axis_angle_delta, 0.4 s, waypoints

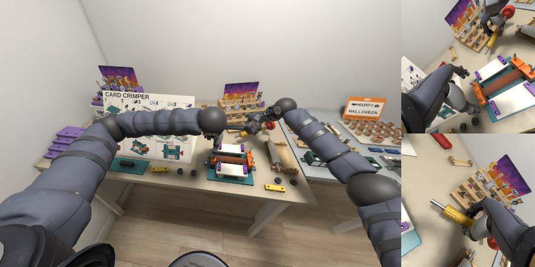R 702 -109 70, 4 -6 -100, 81 59 0, 21, tips 15 29 124, 24 65 125, 6 65 125, -10 42 56, -22 42 51. L 503 54 128, 0 0 -100, -99 -11 0, 84, tips 15 3 124, 24 -96 125, 6 -97 125, -10 -40 66, -21 -39 59. Base. Camera 133 20 521, 72 18 -67, 25 -97 0

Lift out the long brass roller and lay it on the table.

right position: -0.1 0.1 -1.9; rotation: -0.16 -0.74 -0.66 0.7; gripper: 0.6; thumb: 0.3 3.0 -1.2; index: -0.2 -1.4 -0.5; middle: -0.1 -1.3 -0.6; ring: 0.0 0.0 0.0; little: 0.1 -0.1 0.1
left position: -0.1 0.1 0.1; gripper: 8.5; thumb: 0.0 0.0 0.0; index: 0.0 -0.1 0.0; middle: 0.0 -0.1 0.0; ring: 0.0 0.0 0.0; little: 0.0 0.0 0.0
base: 0.0 0.0 0.0
